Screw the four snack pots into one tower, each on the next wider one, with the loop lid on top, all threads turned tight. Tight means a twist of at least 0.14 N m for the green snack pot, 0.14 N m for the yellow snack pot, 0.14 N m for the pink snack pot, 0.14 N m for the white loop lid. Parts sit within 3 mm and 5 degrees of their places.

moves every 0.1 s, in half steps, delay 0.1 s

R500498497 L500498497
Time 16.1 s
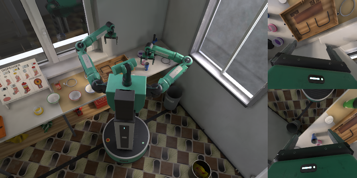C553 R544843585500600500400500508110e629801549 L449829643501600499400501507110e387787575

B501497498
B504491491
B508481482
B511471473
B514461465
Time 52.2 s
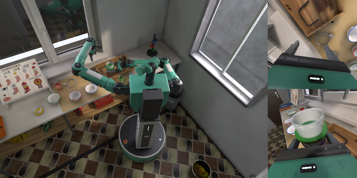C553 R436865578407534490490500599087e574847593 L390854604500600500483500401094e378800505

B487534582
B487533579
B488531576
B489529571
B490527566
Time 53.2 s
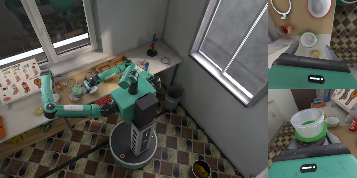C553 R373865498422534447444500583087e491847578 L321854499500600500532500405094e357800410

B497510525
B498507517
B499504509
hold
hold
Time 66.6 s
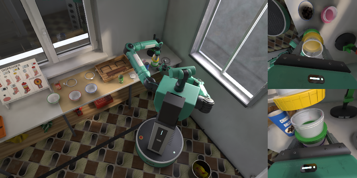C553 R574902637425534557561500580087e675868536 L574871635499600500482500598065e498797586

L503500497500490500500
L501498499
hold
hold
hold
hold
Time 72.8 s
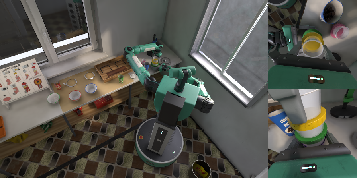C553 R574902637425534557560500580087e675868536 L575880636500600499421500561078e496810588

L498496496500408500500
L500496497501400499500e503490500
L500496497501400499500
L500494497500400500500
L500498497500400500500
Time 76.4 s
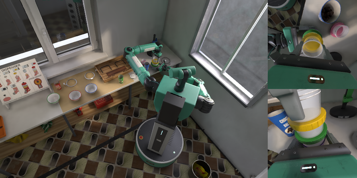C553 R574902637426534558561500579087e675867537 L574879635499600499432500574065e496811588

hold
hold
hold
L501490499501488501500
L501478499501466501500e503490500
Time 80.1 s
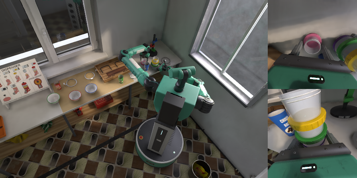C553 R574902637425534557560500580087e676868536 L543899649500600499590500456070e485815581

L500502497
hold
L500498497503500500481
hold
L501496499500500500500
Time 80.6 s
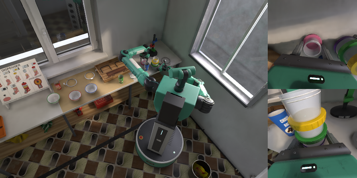C553 R574902637425534557560500580087e676868536 L542901649500600500590501456055e485815581

hold
hold
L500498497500500500495
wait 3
L501474499500478500500
L501450499500454500500
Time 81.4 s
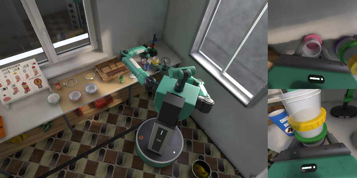C553 R574902637425534557560500580087e676868536 L542900649500600500590500457055e485815581

L504420501501428499500e498472496
L509404503500408500500
L520392502500396500500
L532394495500392500500
L548400485500390500500e523458508
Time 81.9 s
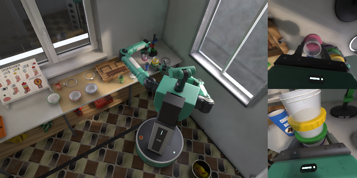C553 R574902637425534557561500580087e675868536 L545878650500600500595500530055e485807580

L560410474500388500500e529456511
L573424464500390500500e534458513
L581442456500390500500e537462513
L584468450500394500500e539468515
L581490450500402500500e537478516
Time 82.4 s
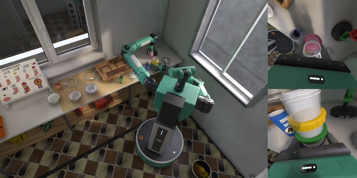C553 R574902637425534557561500580087e675868536 L563859642499600500527500596055e493796582

L563506460500424497500e533484515
L542514473500448497500e524494512
L518510487500474500500
L506504494500490500500
hold
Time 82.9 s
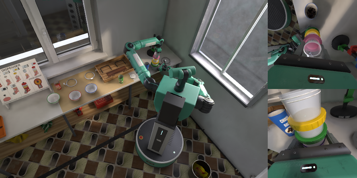C553 R574902637425534557560500580087e675868536 L575861635499600500477500597055e497794585

hold
hold
L500510497
L500522497
L500526497
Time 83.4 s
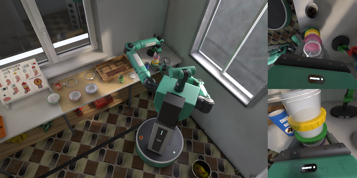C553 R574902637425534557561500580087e675868536 L575863635500600500476500597055e497795585

L500522497
L500518497
L500514497
L501506499
hold
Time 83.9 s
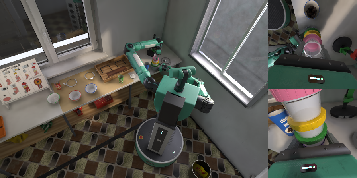C553 R574902637425534557561500580087e675868536 L574868635500600500476500597055e497797585

hold
L500502497500530500500
L500502497500562500500
L500502497500588500500e502510504
L501502496500604500500
L501502496500612500500
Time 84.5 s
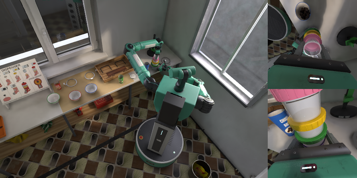C553 R574902637425534557561500580087e675868536 L574868635500600500523500597055e497798586

L501502496499614501500e500510503
L500502497499614501500
L501502496499614501500
L498502496499612501500e500510503
L498502496499612501500
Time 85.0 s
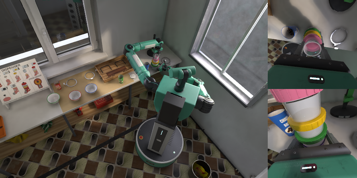C553 R574902637425534557561501580087e675868536 L575868635500600500595500532055e496801586

L500502497499614501500
L500502497500614503500e504508504
L500502497500614503500
L498502496500614503500
L500502497500614503500e504508504
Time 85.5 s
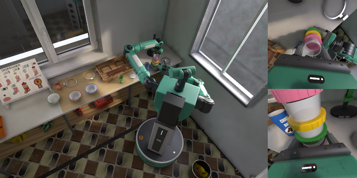C553 R574902637425534557560501580087e675868536 L575868635500600500578500437055e496803586

L500502497500614503500
L500502497500614503500
L500502497499614501500e504506504
L500502497499612501500
L500502497501614501500
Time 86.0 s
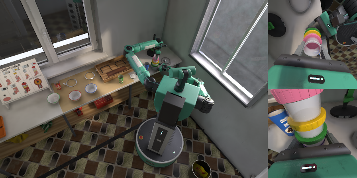C553 R574902637425534557560500580087e675868536 L575868635500600500487500401055e496804587

L500502497501614501500
L500502497499614501500e503506503
L500502497499612501500
L500502497500612503500
L500502497500614503500
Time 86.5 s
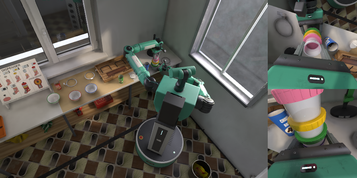C553 R574902637425534557560501580087e675868536 L575868635500600500409500458055e495807587

R500498497 L500502497499614501500e503506503
L500502497499614501500
L500502497500612503500
L500502497500598503500e503506503
L500502497501578501500
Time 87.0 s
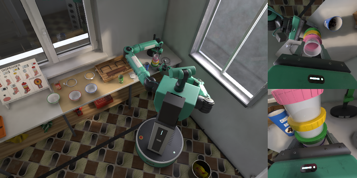C553 R574902637425534557560501580087e675868536 L575869635500600500415500553055e495808587

L500502497501546501500
L500502497501518501513
hold
hold
hold
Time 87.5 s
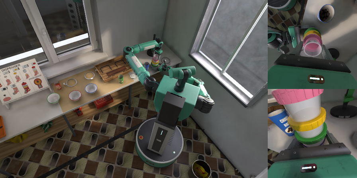C553 R574902637425534557560501580087e675868536 L574869635500600500433500574068e495809587

hold
hold
hold
L501498499
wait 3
L500496497500476500500
L500496497500446500500e504494501
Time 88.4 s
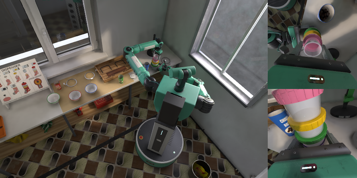C553 R574902637425534557560501580087e675868536 L574869635500600500429499570068e495809587

L500496497500422500500
L501496499500408500500
L500496500501402499500e504496501
L499496499501400499500
L500496497501400499500
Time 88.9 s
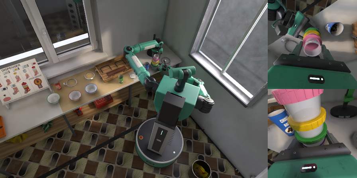C553 R574902637425534557560501580087e675868536 L574869635499600500400499497068e495807587

L500498497501400499500e504494501
L500500497501400499500
L501498499500400497500
L501498499500400497500
L500496497500402500500e504492501
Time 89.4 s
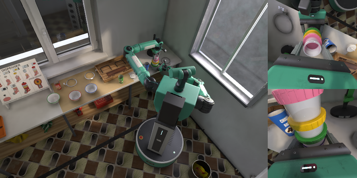C553 R574902637425534557560501580087e675868536 L574869636500600500440500420068e495806587

L501496496500414500500
L503496497500432500500
L500500497500460500500
L500498497500486500482
hold
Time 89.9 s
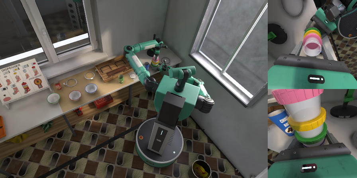C553 R574902637425534557560501580087e675868536 L574869635500600500486499401060e496805587

hold
hold
L501498499500504500500
L501498499500526500493
L501498499501552501500
L500498497501576501500e500500500
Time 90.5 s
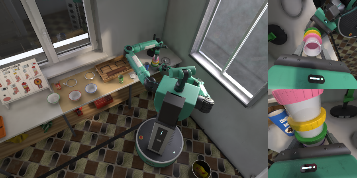C553 R574902637425534557561501580087e675868536 L574869635500600499474499403055e496806587

L500498497500592500504
L500498497500598500500
L501498499500600500500
L500498497499600501500e507500504
L500498497500600503500
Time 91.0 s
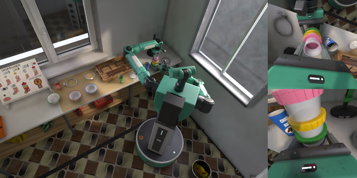C553 R574902637425534557560501580087e675868536 L574869636500600500411500455055e495807587

L501498496501600501500
L500498497499600501500
L500498497499600501500
L500498497500596503500e507500504
L500498497500586503500
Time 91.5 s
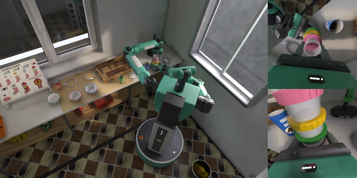C553 R574902637425534557561501580087e675868536 L574869635500600500409500541055e495808587

L500498497500570503500
L500498497500542503500
L500498497501518501500
hold
hold
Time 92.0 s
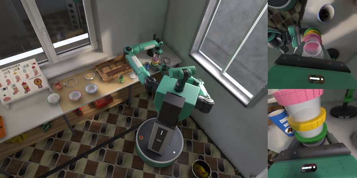C553 R574902637425534557561500579087e675867536 L574869636500600500433500574055e495808587

L500498497500502503517
hold
hold
hold
L501492496501496499500
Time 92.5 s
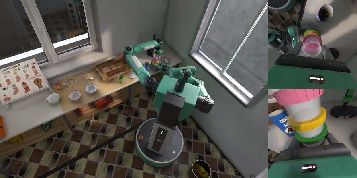C553 R574902637425534557561501580087e675868536 L574869635499600500434500575072e495808587

L501474496501478499500
L498450496500454500500
L490422490500424500500e497470492
L475406479501404499500e484464482
L451420459501392499500e455478466
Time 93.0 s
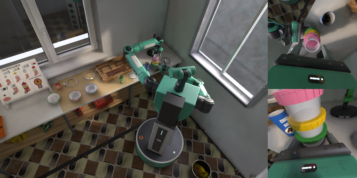C553 R574902637425534557561501580087e675868536 L573857634500600500409500542072e493803584

L426448441500388500506e432496452
L412484430499386499500
L409510427500386497509
L411532431500384500500
L413544434500384500506
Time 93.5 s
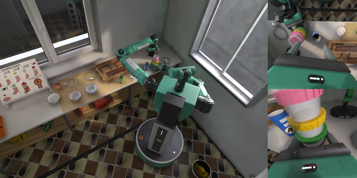C553 R574902637425534557561501580087e675868536 L553851619500600501416501445084e472809568

L416556437500386500500
L418562441499386499500
L421568447499386499500
L424574452500386500500
L425578454500386500500e458550413
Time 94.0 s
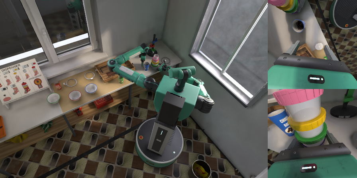C553 R574902637425534557561501580087e675868536 L531867604500600500504500400090e456824547

L428580459501386499500e465550415
L431580465501390499500e473548419
L438574472500400500500
L451560479500420500500
L467540485500446500500
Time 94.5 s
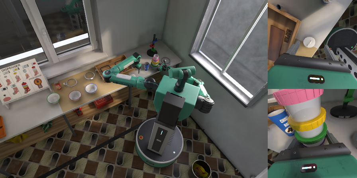C553 R574902637425534557561500580087e675868536 L513888595500600500585500447090e449834527

L484518493500472500500
L494504497
hold
hold
hold
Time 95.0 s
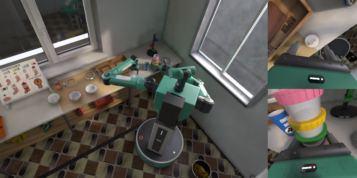C553 R574902637425534557561501580087e675868536 L510892594500600500593500463090e448834524

L497514494
L494532492501500501493e498504493
L494548492e500504497
L498552496500500500493e500502503
L500546497e502496510
L500534500
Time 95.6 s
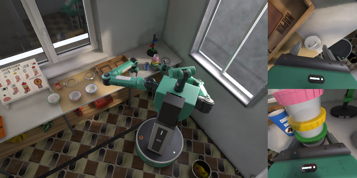C553 R574902637425534557560500580087e675868536 L509902593500600500593500463078e448835524

L500516497
hold
L500498497
hold
L501498499500500500481
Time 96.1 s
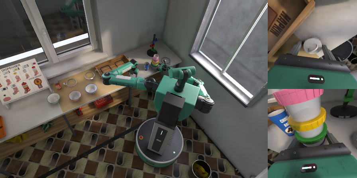C553 R574902637425534557561500580087e675868536 L509906593500600500593500463078e448834524

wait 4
L500498497500500500494
hold
hold
hold
L506474500500484500500
L514450505500468500500
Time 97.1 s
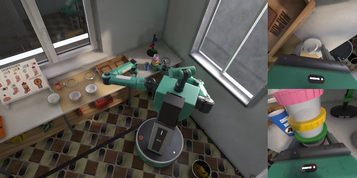C553 R574902637425534557560501580087e675868536 L509906593500600499593500464064e448834525

L534428519503448500500
L556420534501434501500
L572416543500426500500
L578418549499422499500
L580420549501420499500
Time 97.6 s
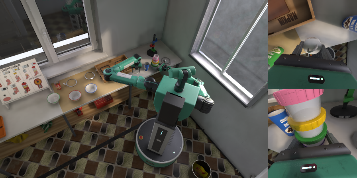C553 R574902637425534557560501580087e675868536 L521887601499600500599501517064e453827541

L583422549501420499500
L585424550501422499500e557440591
L586426552500422500500e563432588
L588428553500420500500e570434583
L589434552501420499500e574440576
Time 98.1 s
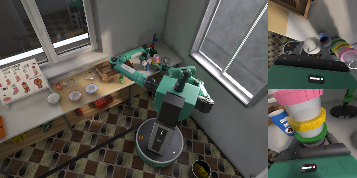C553 R574902637425534557561501580087e675868536 L543867615499600500563501577064e469812565

L590438553501420499500e580442570
L593444556501422499500e588442567
L595458554501426499500e592452563
L589474552503432500500e589460554
L569496538503446500500e570476539
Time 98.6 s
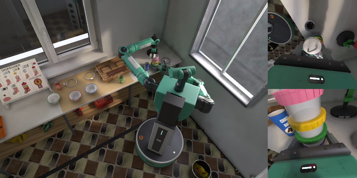C553 R574902637425534557561501580087e675868536 L567854630500600499499501600064e491798582

L544508523501462499500
L520510511501480499500
L506502503500494500500
hold
hold
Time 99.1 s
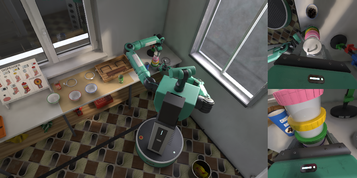C553 R574902637425534557560501580087e675868536 L575855635499600500476500597064e497796585

hold
L497510497
L494524497
L494528497
L497524497
L498518496
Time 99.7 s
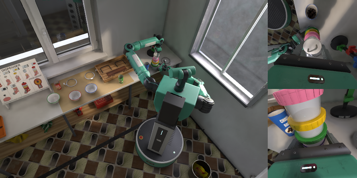C553 R574902637425534557560501580087e675868536 L574860635500600500476500597064e496799585

L501514496
hold
L500502497
hold
hold
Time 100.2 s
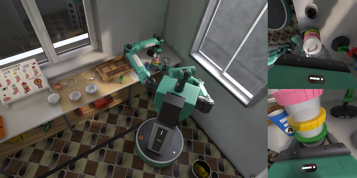C553 R574902637425534557560500580087e675868536 L574863635500600500476500597064e496799585

L501500499501530501500
L501500499501562501500
L500500500500588500500e503504503
L500500500500602500500
L501500499501610501500
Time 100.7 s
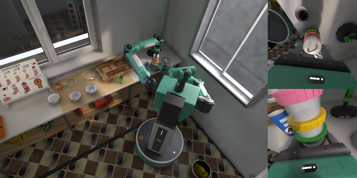C553 R574902637425534557561501580087e675868536 L574863635500600500532500595064e496800585

L501502499501612501500
L501502499499614501500
L501500499499614501500e504506504
L501500499500612500500
L501500499501612501500
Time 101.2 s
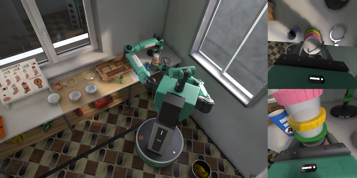C553 R574902637425534557561501580087e675868536 L574863636500600500597500523064e495803586

L501500499500612503500e504508504
L503500497500612503500
L501500496500612503500
L501500496500612503500e504506504
L500502497500614503500
